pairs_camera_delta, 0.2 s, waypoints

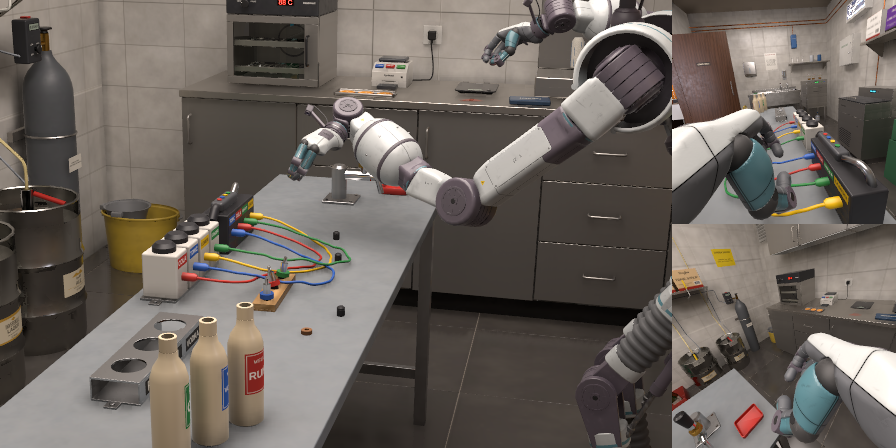R 444 -466 3010, -64 77 6, -25 -28 93, 14, tips 24 34 133, 26 82 135, 9 54 92. L -113 -112 2604, -53 85 -1, 7 5 100, 14, tips 24 -34 133, 26 -83 135, 9 -54 92. Base. Camera 1586, 1 -96 -28

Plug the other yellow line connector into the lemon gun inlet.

R: position x=+0 y=+0 z=+0 grip=+1 thumb thumb_x=+0 thumb_y=+0 thumb_z=+0 index index_x=+0 index_y=+0 index_z=+0 middle middle_x=+0 middle_y=+0 middle_z=+0 | L: position x=+41 y=-23 z=-19 rotation rx=-0.7 ry=-0.6 rz=+0.0 grip=+1 thumb thumb_x=+0 thumb_y=+0 thumb_z=+0 index index_x=+0 index_y=+0 index_z=+0 middle middle_x=+0 middle_y=-1 middle_z=+0 | base forward=+0 left=+0 turn_left=+0.0
